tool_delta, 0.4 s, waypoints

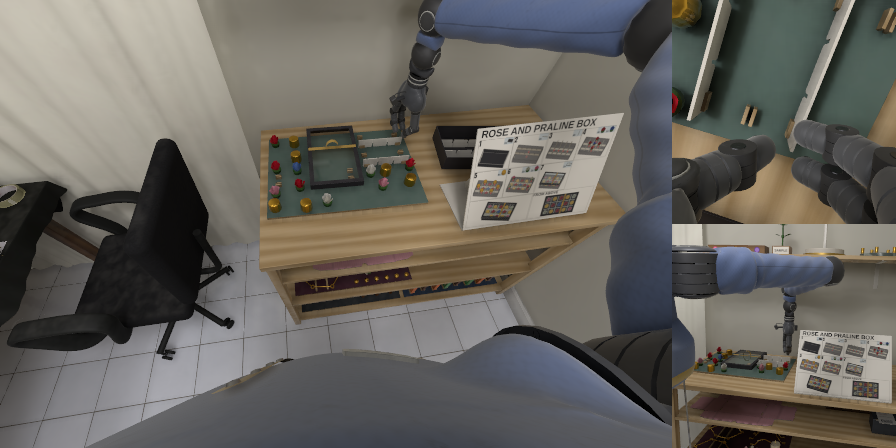R 235 625 810, -3 100 8, -40 -8 91, 12, tips 0 -18 177, 15 17 178, -15 17 178. Base. Head -6 57. Camera 717, 0 84 55, 100 0 0

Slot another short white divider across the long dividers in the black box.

R583544508500497531499t500500500i500500500m500500500 B500500500 E501500
